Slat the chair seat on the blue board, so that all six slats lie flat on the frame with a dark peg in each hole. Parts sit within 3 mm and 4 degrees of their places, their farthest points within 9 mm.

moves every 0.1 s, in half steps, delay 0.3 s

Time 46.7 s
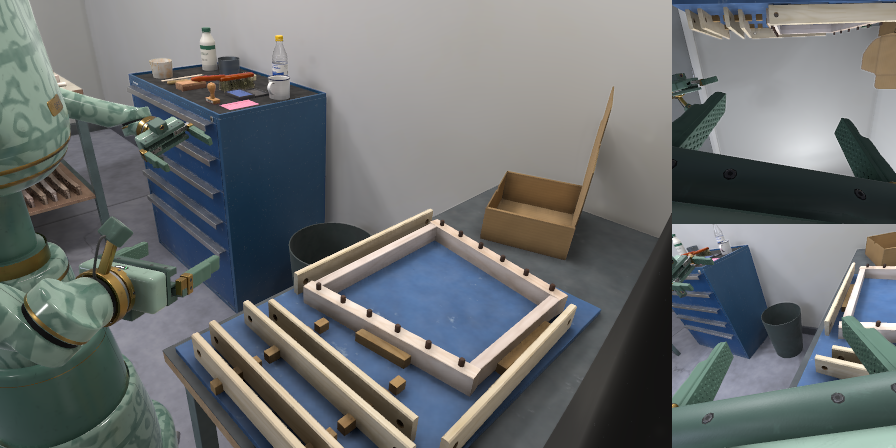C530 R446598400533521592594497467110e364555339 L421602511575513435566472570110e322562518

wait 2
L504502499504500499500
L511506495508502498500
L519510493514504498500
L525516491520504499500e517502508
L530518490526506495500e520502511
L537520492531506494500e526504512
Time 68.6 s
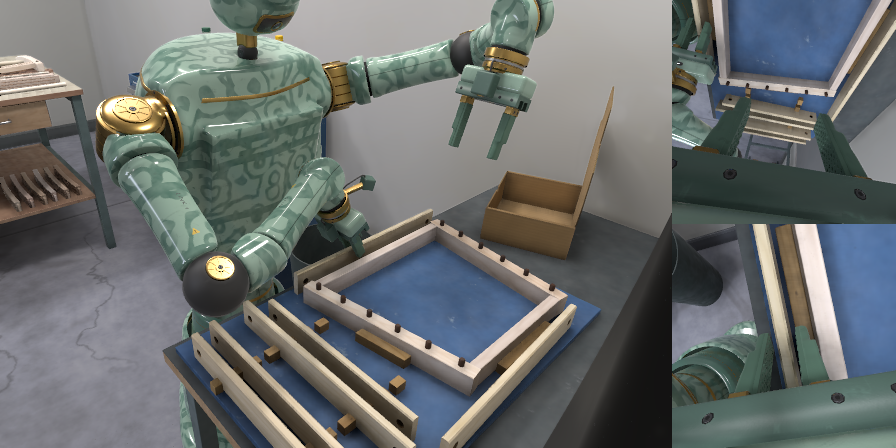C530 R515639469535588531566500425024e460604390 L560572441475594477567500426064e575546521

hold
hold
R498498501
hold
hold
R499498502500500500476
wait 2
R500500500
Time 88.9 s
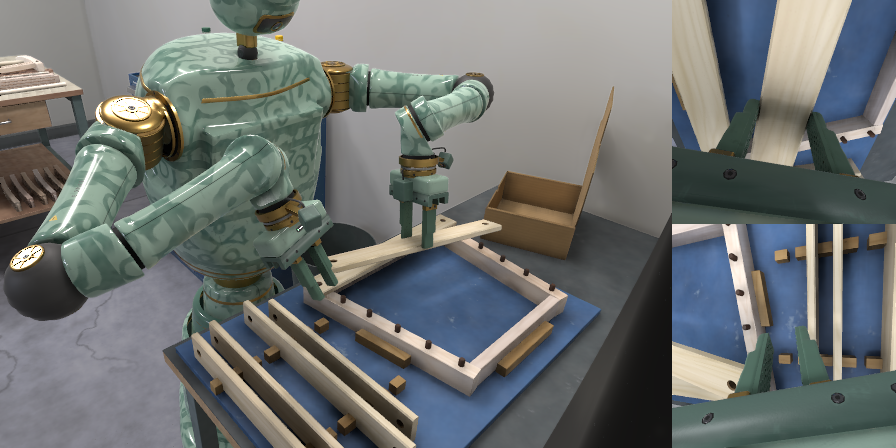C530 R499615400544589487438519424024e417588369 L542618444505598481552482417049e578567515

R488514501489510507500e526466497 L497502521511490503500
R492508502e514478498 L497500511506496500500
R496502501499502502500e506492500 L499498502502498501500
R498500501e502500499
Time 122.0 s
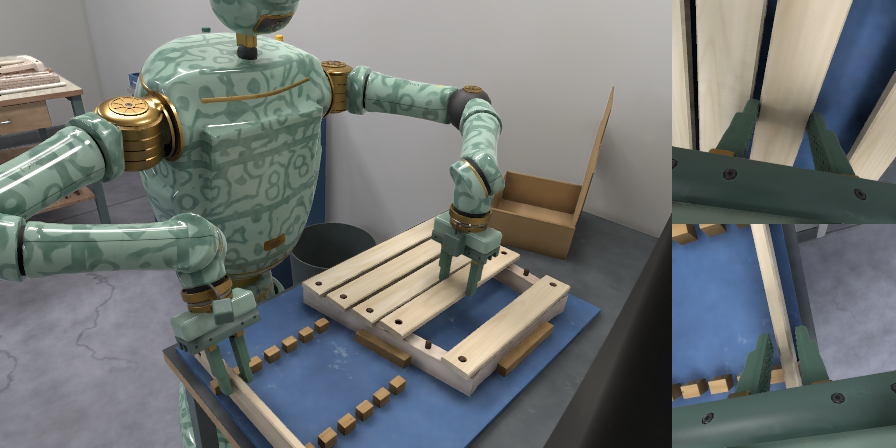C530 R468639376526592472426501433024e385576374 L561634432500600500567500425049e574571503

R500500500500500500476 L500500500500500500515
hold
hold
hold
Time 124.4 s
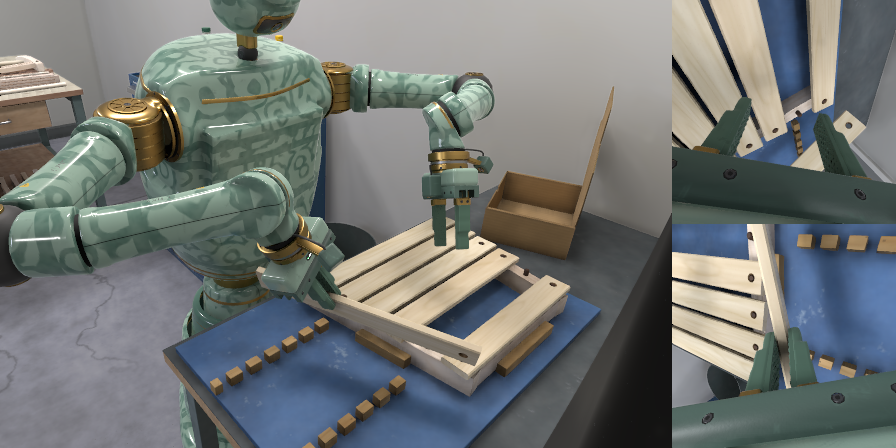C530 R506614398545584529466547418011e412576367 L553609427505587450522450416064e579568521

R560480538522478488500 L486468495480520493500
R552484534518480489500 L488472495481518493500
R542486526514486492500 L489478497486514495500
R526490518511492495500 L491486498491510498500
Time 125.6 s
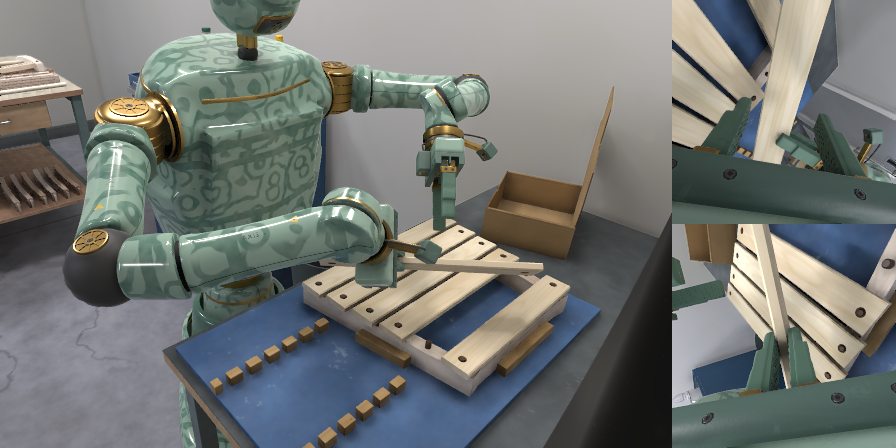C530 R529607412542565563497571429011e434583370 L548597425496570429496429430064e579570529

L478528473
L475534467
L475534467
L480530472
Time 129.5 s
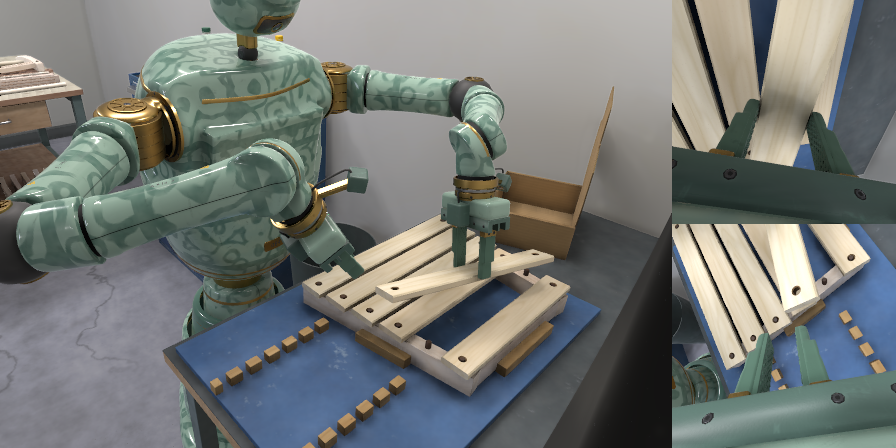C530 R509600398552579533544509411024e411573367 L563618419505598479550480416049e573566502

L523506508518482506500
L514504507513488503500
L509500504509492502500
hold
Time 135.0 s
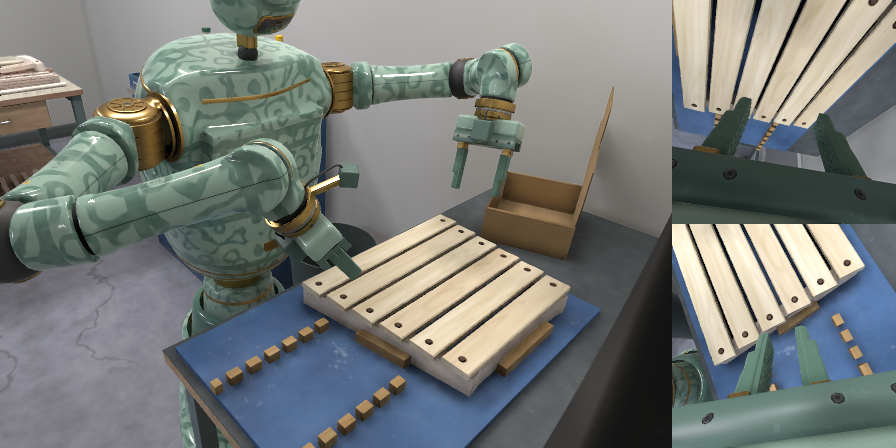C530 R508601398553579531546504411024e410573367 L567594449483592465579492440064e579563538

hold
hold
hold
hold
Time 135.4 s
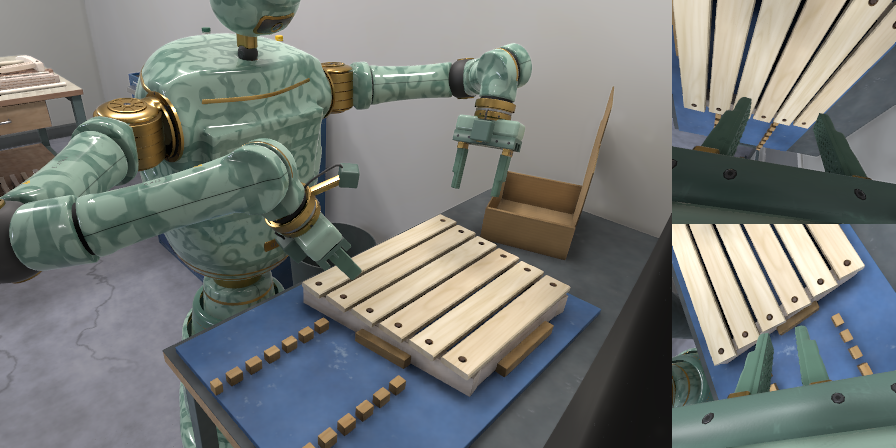C530 R508601398553579531546504411024e410573367 L567594449483592465579492440064e579563538

done
